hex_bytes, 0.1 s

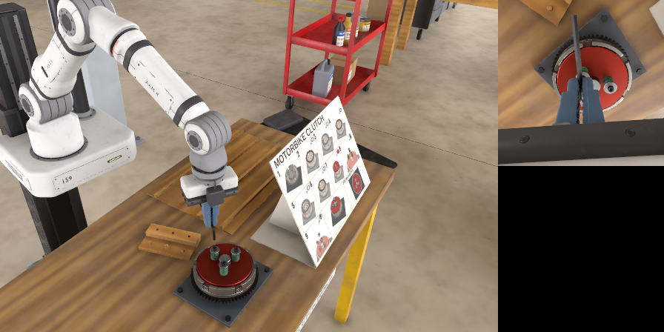R -68 634 695, -1 100 1, 91 0 40, 4. Base. Camera 803, 2 57 82, 100 -3 0

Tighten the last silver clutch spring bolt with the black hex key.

7FE80082E8007FF819FFF800800800
